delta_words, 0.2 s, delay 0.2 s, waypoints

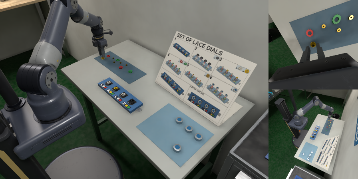R -264 673 1162, 0 100 0, 65 0 -76, 24. Base. Camera 710, -4 65 76, 100 6 0

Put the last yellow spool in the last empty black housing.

R down 14 tipaway 0 B501500500
